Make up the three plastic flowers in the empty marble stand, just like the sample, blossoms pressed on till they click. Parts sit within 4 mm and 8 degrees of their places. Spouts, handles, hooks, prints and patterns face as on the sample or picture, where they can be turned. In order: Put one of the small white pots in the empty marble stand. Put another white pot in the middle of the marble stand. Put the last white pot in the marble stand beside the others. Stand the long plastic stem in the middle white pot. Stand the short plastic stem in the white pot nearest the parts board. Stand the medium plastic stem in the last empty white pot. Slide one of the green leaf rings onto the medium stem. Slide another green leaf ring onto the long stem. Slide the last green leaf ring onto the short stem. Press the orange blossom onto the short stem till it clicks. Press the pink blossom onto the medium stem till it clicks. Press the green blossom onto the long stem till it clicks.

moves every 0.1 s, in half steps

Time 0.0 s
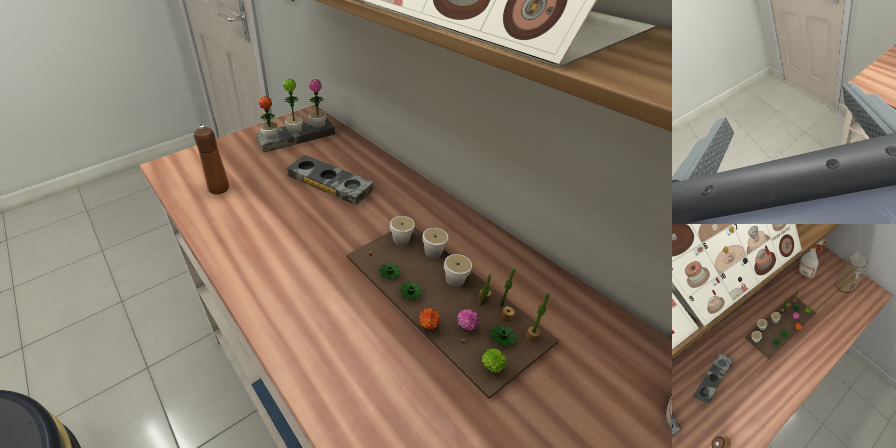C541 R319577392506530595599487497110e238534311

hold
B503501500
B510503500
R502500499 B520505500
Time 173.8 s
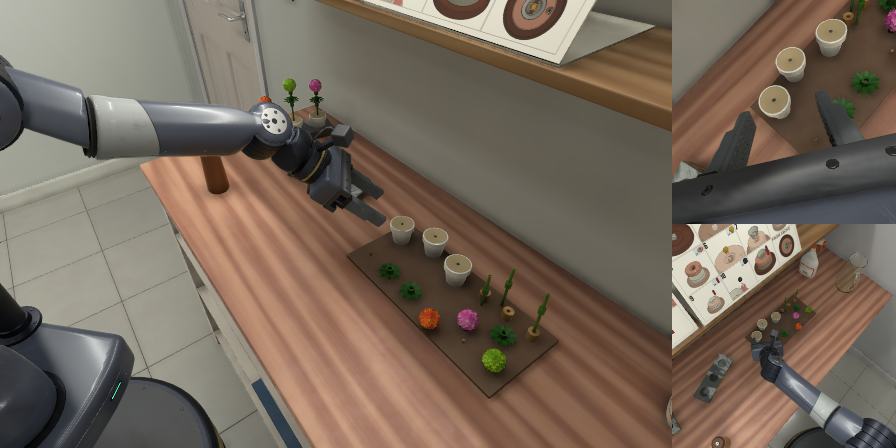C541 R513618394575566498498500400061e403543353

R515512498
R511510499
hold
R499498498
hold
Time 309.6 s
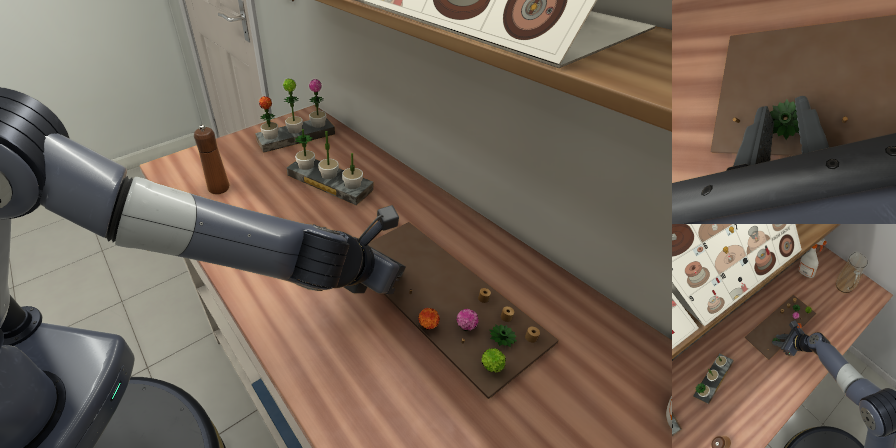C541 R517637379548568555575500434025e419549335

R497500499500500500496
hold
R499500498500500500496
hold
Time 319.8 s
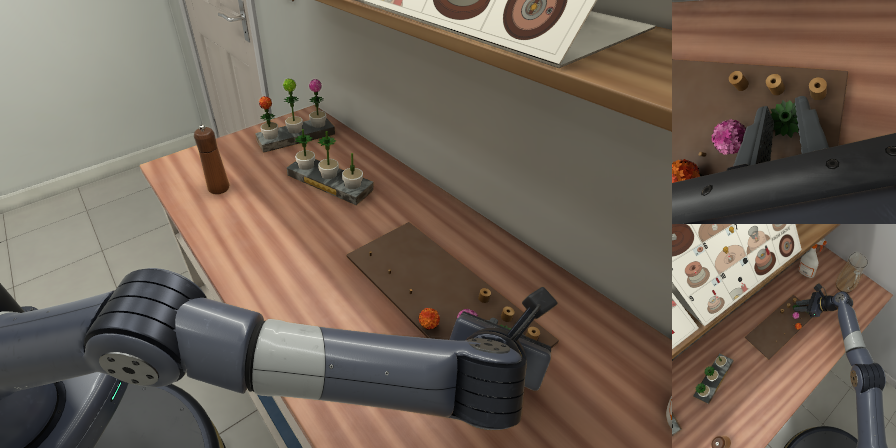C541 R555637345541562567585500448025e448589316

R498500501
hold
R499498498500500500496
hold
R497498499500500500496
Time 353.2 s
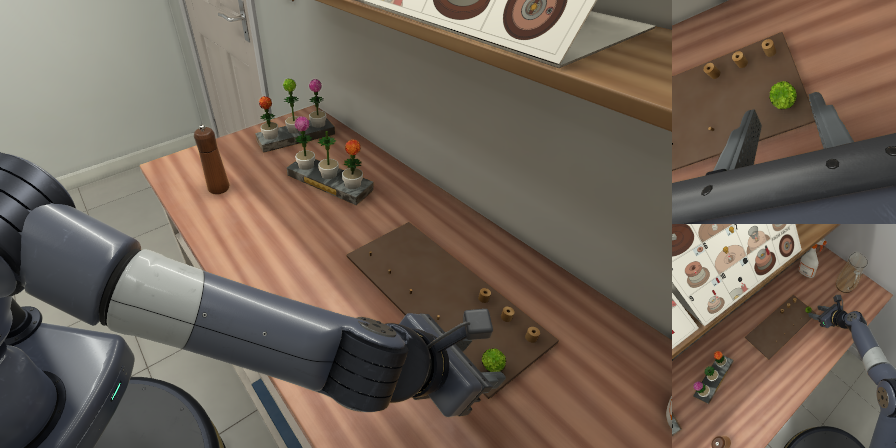C541 R541630328567564537548500412050e426555317

R506506506500500500496
R517516511
R528526517
R530528518
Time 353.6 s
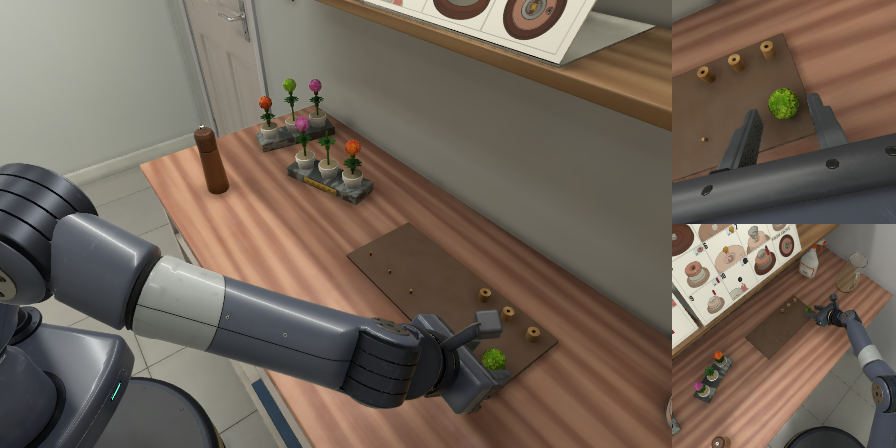C541 R546634331567564537548500412046e429558318

R524522514502502499500
R514512508
hold
hold
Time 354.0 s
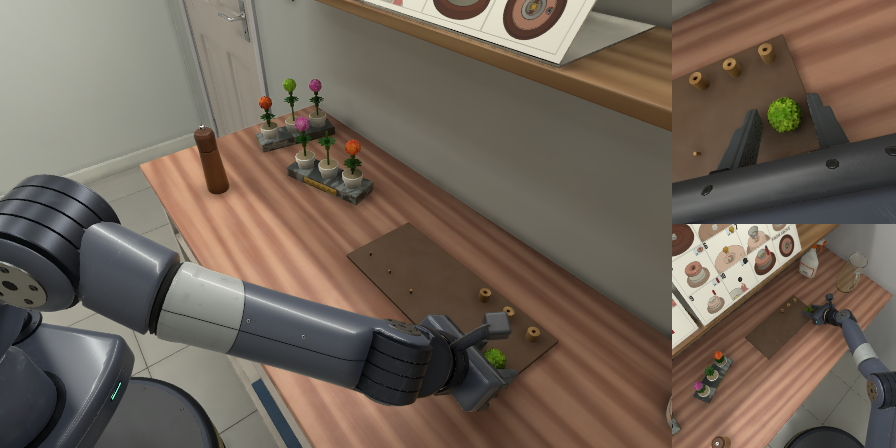C541 R549637333568564537548500412046e432562319

R499498498500500500496
hold
R497498499500500500496
hold
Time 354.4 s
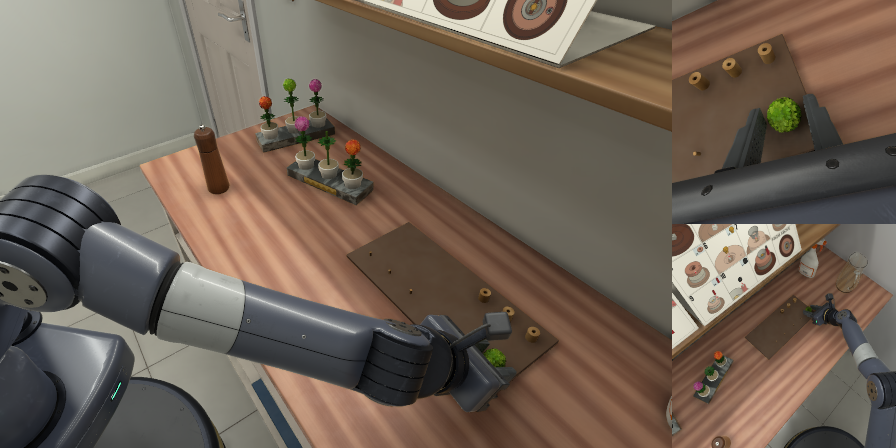C541 R549637333568564537548500412039e432562319

R498498501500500500496
hold
R499498498500500500496
hold
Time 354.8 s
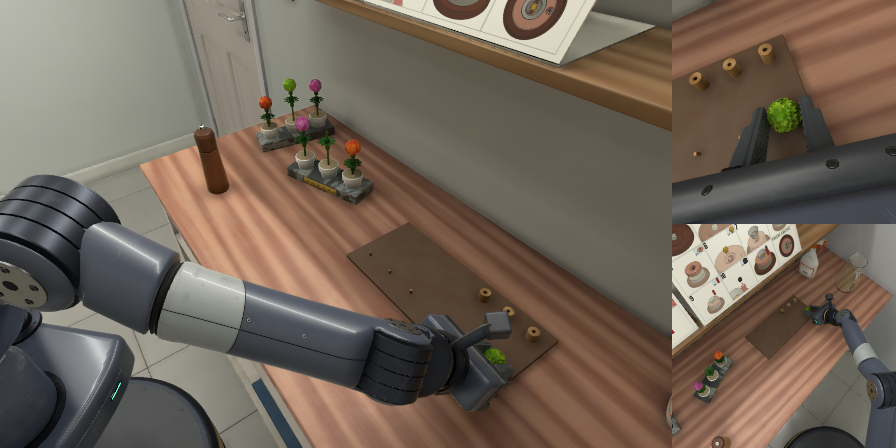C541 R549637333568564537548500412031e432562319

R497498499500500500496
hold
R498496501500500500496
R500482500
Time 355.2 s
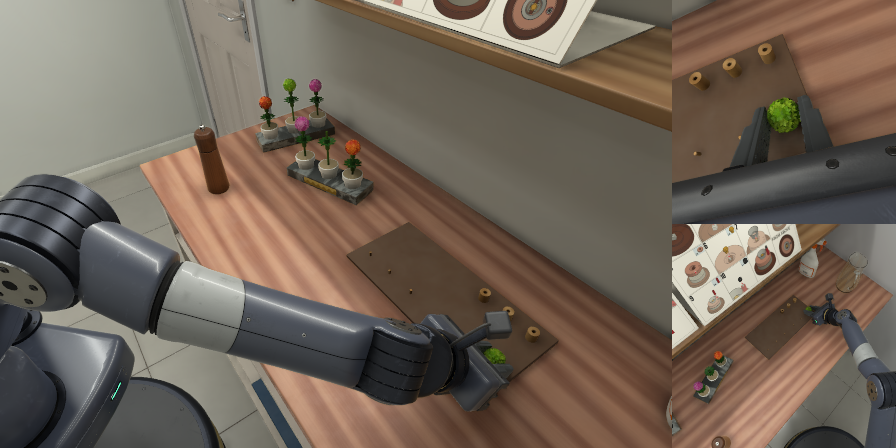C541 R549636333567564537548500412029e432562319

R497466502500498500500
R487458518500496500500
R477458540500494500500
R466462567500492500500
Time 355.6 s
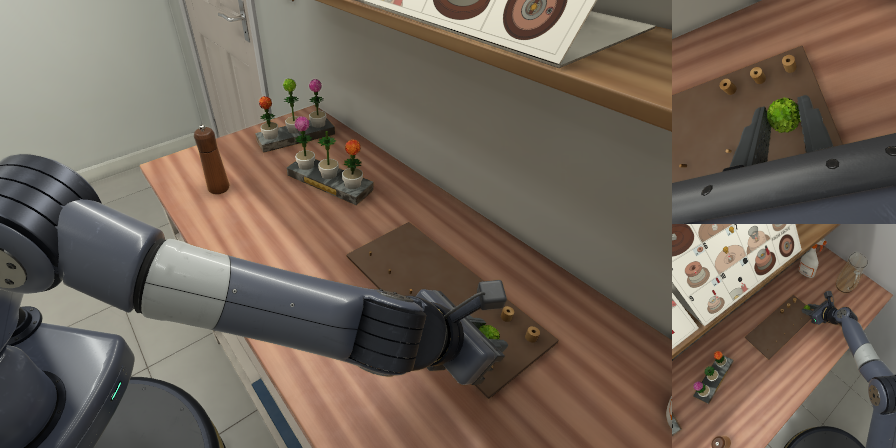C541 R545628339566564539550500414029e429558321

R460466584500488500500
R453470592500486500500
R451474593502486499500
R453476592502484499500
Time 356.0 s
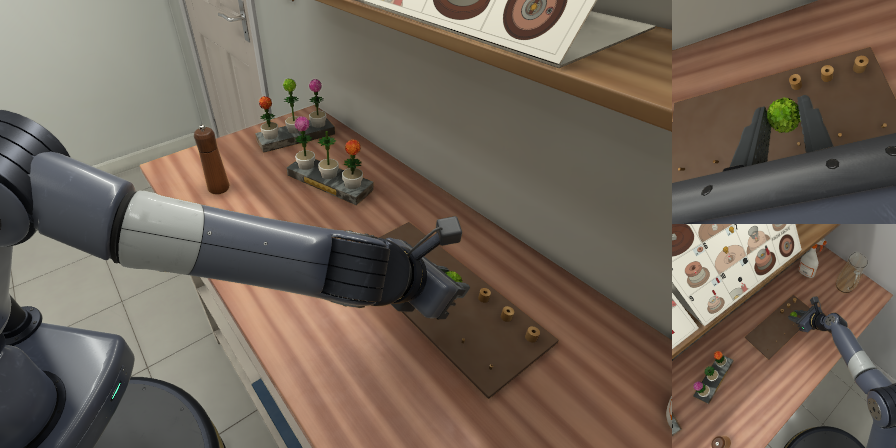C541 R536622359562564545559500419029e422551328

R453476592500484500500
R451476593500484500500
R452476591500484500500
R452476591500484500500
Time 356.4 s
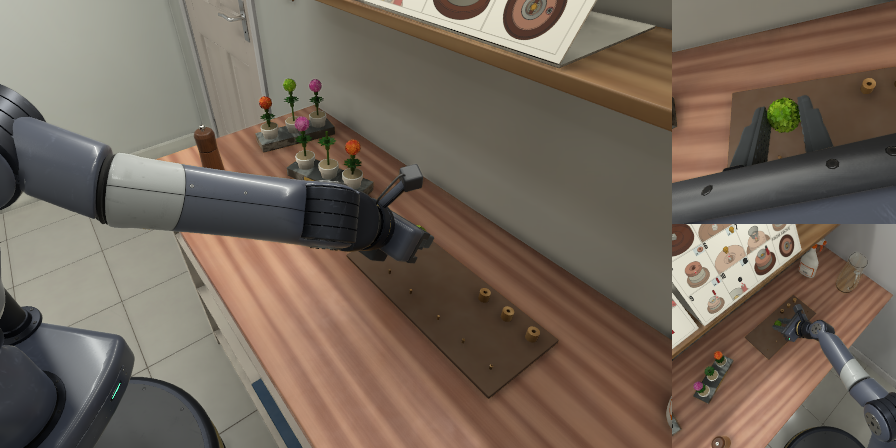C541 R525617379556564552568500427029e416546335

R453474592500482500500
R451474593500482500500
R452476591500484500500
R452476591503484501500
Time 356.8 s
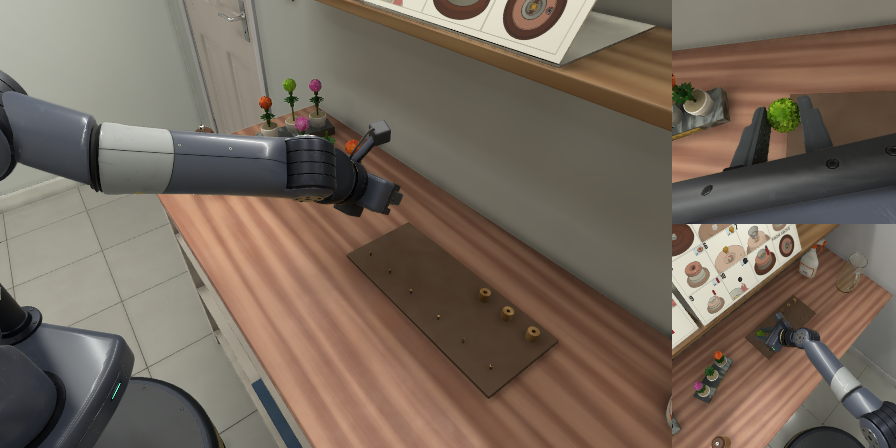C541 R515612400549564559577500436029e411544341

R452474591502482499500
R450474592500484500500
R452476591500486500500
R453476592500484500500
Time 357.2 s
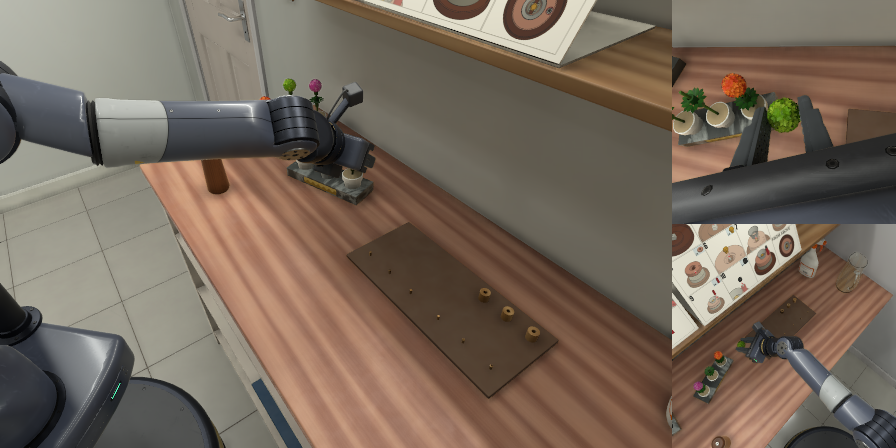C541 R505607420542564564584500445029e407543347

R452476591500484500500
R450476592503486501500
R453478588503488501500
R457482583500490500500
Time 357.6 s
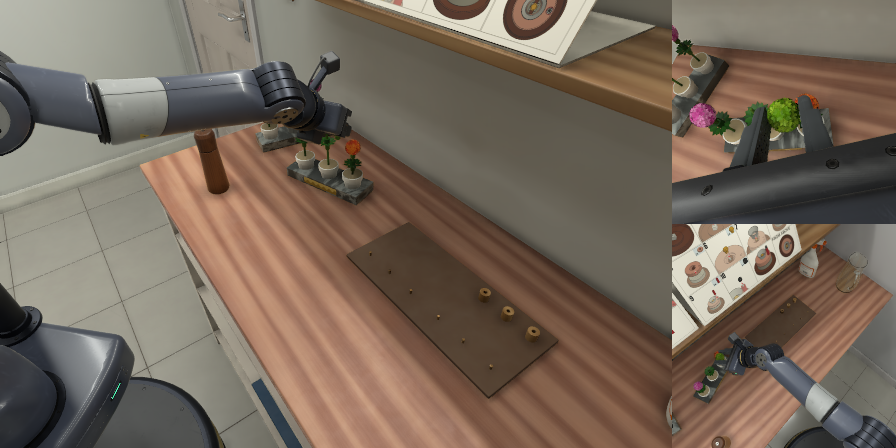C541 R494603440535564568589500454029e405544353

R463488573
R473496550502498499500
R483504528
R492504511
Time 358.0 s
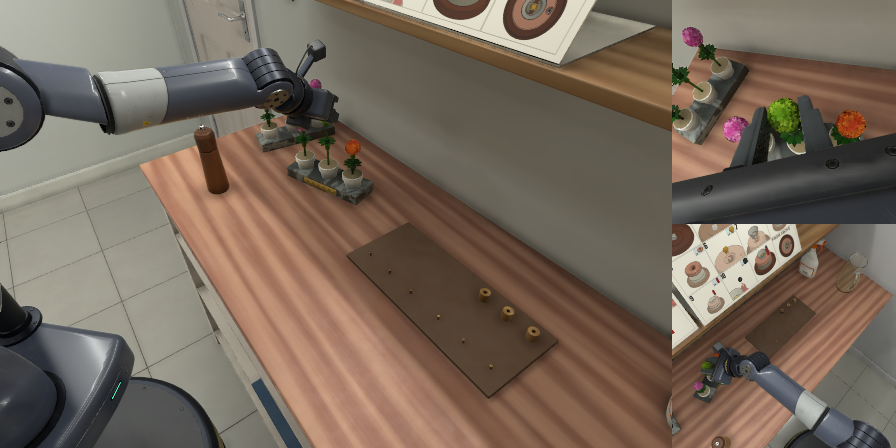C541 R489603450534564569590500455029e404545358

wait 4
R501498497
hold
R501498497
hold
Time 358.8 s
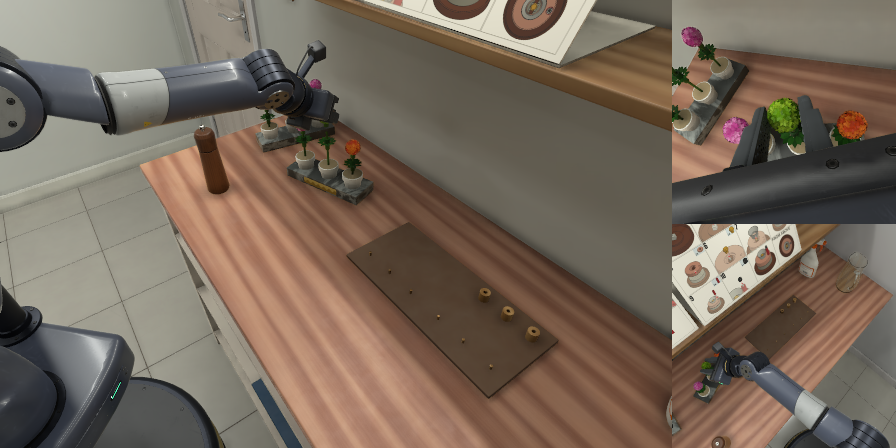C541 R490603450534563569590500455029e404545359

hold
hold
R498506497500500500505
R498512497
R499514498
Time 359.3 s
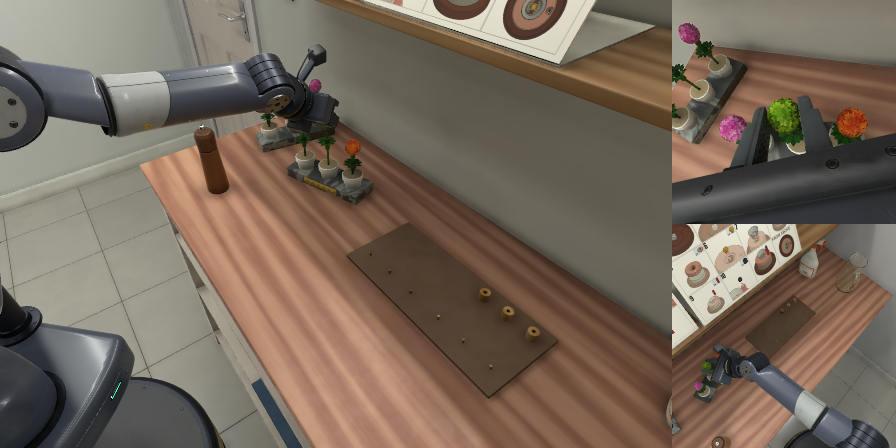C541 R490605450534564569590500456029e404545359

R497512499
R497512499
R497512499
R499512498498500501500
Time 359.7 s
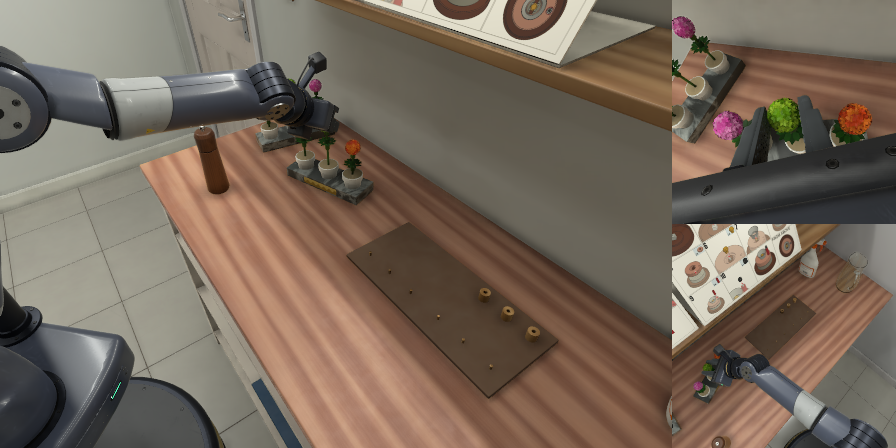C541 R489607450534564569590500455029e405546359

R499512498
R499514498498498501500
R497520499497498502500
R497524499495500503500
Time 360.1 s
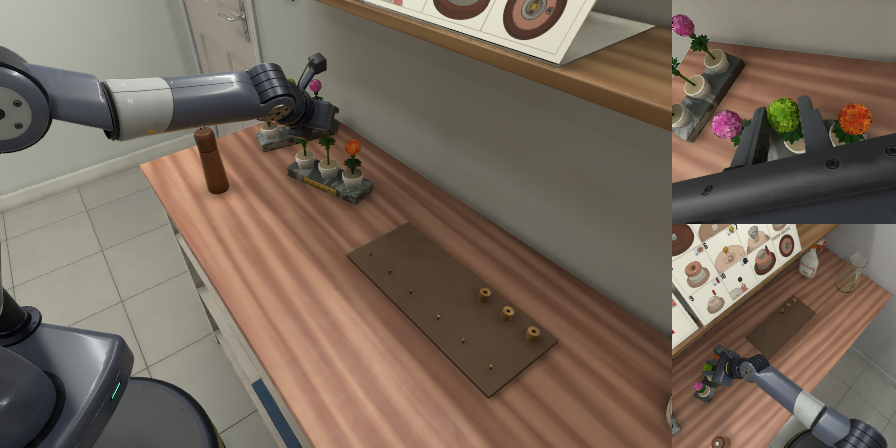C541 R489608450534564569590500456029e405546359

R499528498
R499526498
R499524498
R497512499497500502500
R497498499500500500500
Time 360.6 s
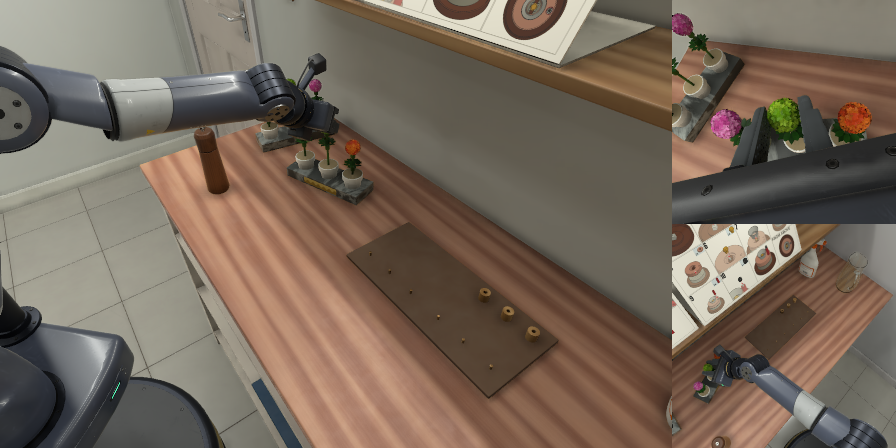C541 R489608450534564569590499456029e405546359

R498496501
R498496501501500502500
hold
hold
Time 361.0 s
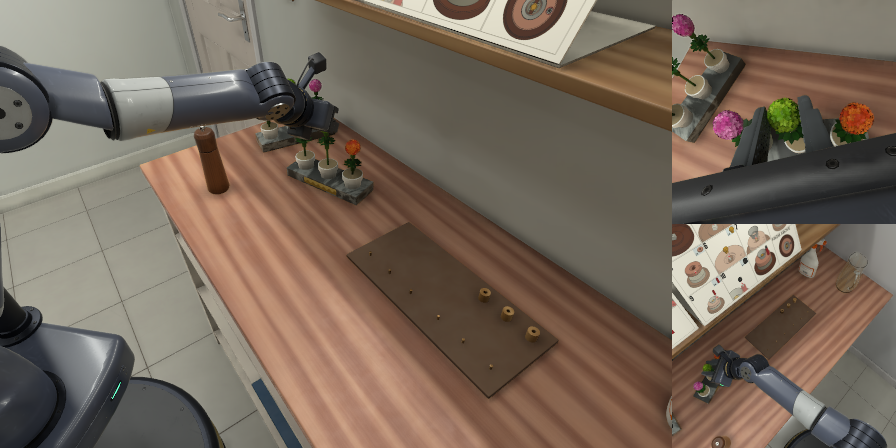C541 R489608450534564569590500456029e405546359

R499496498502500499516
hold
hold
hold
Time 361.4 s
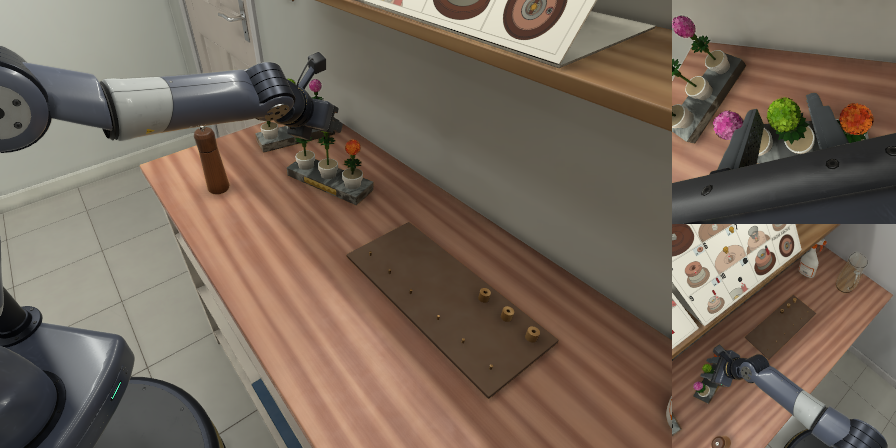C541 R489608450534563569590500456045e405546359

R498498497
R492492486
R485484474
R472472465
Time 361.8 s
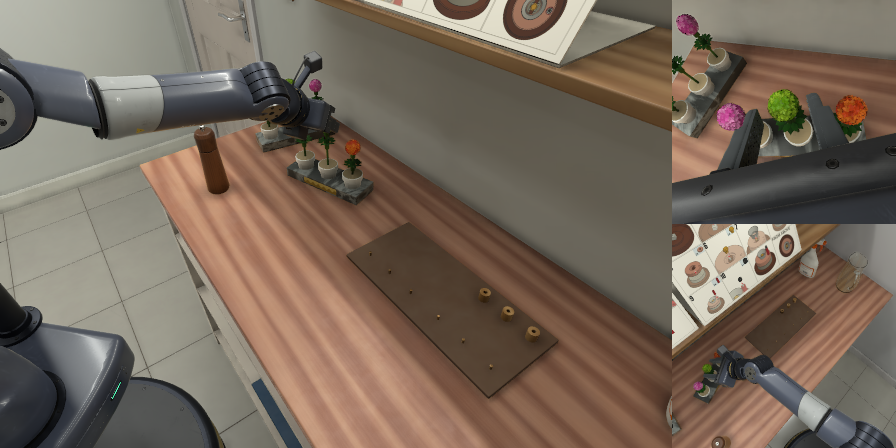C541 R487606446534563569590500456045e403544357

R460466469
R446460502
R436460538
R434462557
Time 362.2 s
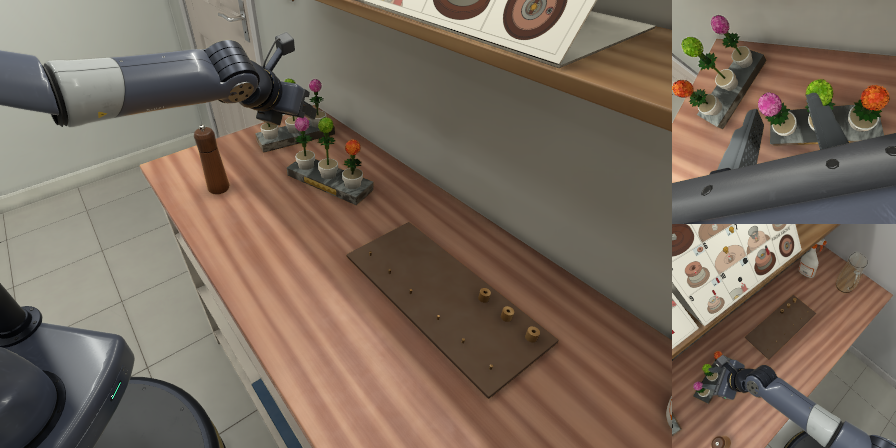C541 R475597450534563569590500456045e394539354

R438466562
R455476546
R470482528
R486490512
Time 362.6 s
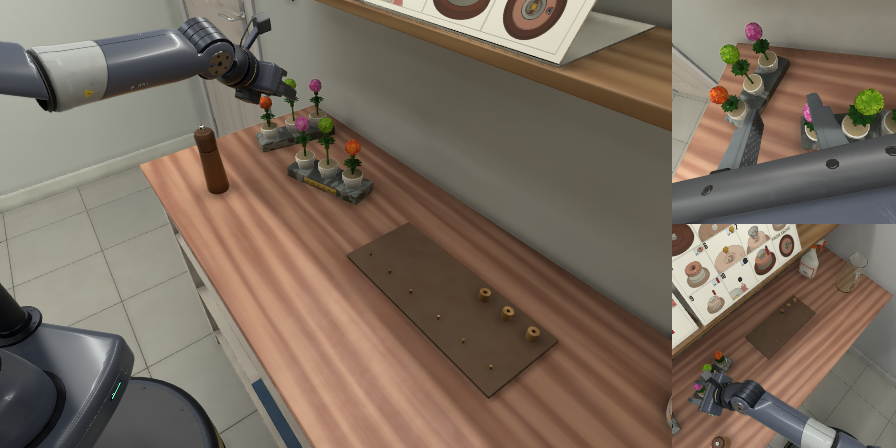C541 R467593458534563569590500456045e390538356

hold
hold
hold
hold
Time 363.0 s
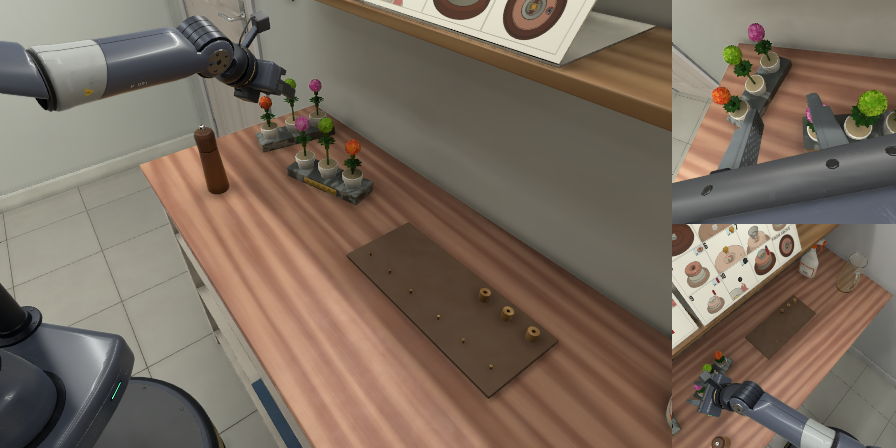C541 R466593459534563569590500456045e390538356

hold
hold
hold
hold
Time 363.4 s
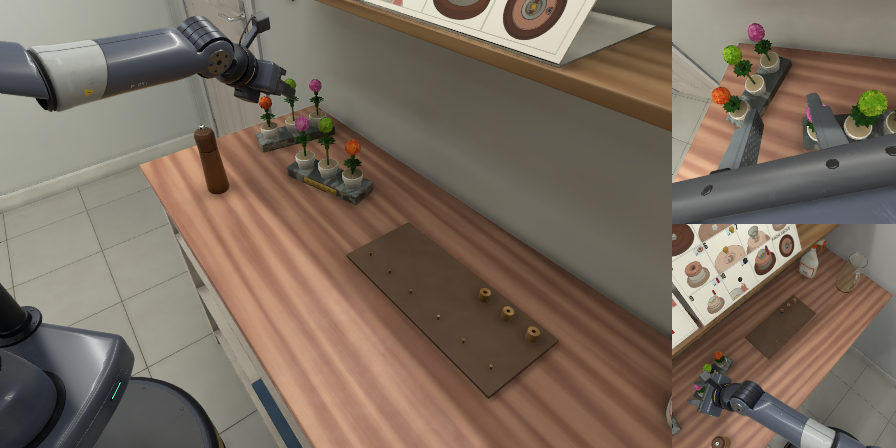C541 R466593459534563569590500456045e390538356

done
